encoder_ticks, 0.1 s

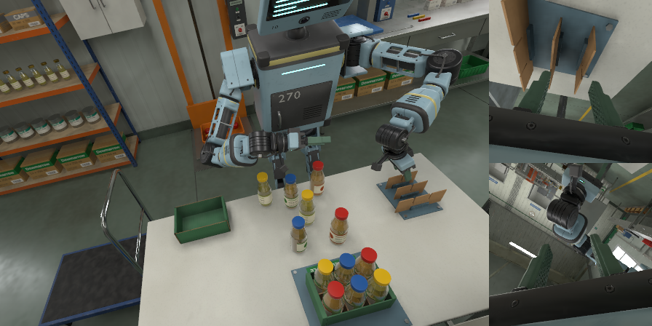R joints 46 32 -27 118 98 -55 100, 426 -38 314, 13 98 -12, -71 1 -70, 53. L joints 106 34 -112 98 80 -92 -23, 469 255 117, 0 42 -91, -100 -2 -1, 53. Torso joints 499. Base. Camera 1053 -324 878, -73 2 -68, 17 97 -15
2569,2407,1740,3388,3159,1424,3183,53,3256,2433,776,3164,2956,996,1781,53,499,0,0,2048

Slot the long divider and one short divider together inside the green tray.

2569,2407,1740,3388,3159,1424,3183,53,3246,2430,773,3161,2948,1004,1784,53,499,0,0,2048
